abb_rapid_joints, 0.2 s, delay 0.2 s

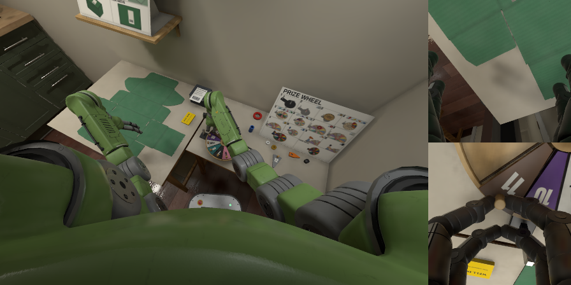R joints -28 21 17 63 141 119 -5, 539 51 60, 6 5 -100, -99 13 -6, 7, tips 18 -10 146, 18 12 146, -18 7 144, -18 -4 144. L joints 42 -12 69 52 125 141 -147, 399 485 146, 0 0 -100, 64 -77 0, 126, tips 18 74 147, 18 -74 147, -18 -74 147, -18 74 147. Torso joints 729. Base. Camera 95 7 794, 43 3 -90, 8 -100 0
T_ROB_R: MoveAbsJ [-28.0,21.0,17.3,62.8,140.8,118.6,-4.6], vmax, fine, tool0;
T_ROB_R: g_MoveTo 6.6;
T_ROB_R: Set_thumb [18.4,-10.4,146.1];
T_ROB_R: Set_index [18.4,12.2,146.0];
T_ROB_R: Set_middle [-18.4,7.0,144.0];
T_ROB_R: Set_ring [-18.4,-4.5,143.6];
T_ROB_L: MoveAbsJ [42.2,-11.6,69.1,52.2,125.3,141.2,-147.0], vmax, fine, tool0;
T_ROB_L: g_MoveTo 126.1;
T_ROB_L: Set_thumb [18.4,74.0,146.6];
T_ROB_L: Set_index [18.4,-74.1,146.5];
T_ROB_L: Set_middle [-18.4,-74.1,146.5];
T_ROB_L: Set_ring [-18.4,74.1,146.5];
Set_torso [728.7];
Set_base [0.0,0.0,0.0];

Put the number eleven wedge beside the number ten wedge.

T_ROB_R: MoveAbsJ [-28.5,26.2,15.1,56.0,138.8,120.1,-5.1], vmax, fine, tool0;
T_ROB_R: g_MoveTo 0.0;
T_ROB_R: Set_thumb [18.3,-0.1,141.8];
T_ROB_R: Set_index [20.4,-2.9,140.1];
T_ROB_R: Set_middle [-18.4,-2.7,139.3];
T_ROB_R: Set_ring [-18.4,5.0,139.0];
Set_base [0.0,0.1,0.0];
